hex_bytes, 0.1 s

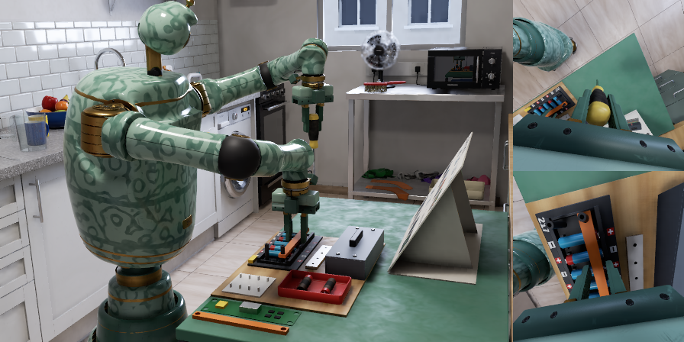R 84 525 1424, 0 100 1, 94 1 -35, 28. L 153 294 1712, -2 100 5, 92 -1 39, 29. Base. Camera 568, -1 24 97, 100 3 0

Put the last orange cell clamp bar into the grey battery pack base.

8018007B6800800800BF1800800800800800800D3C800800800
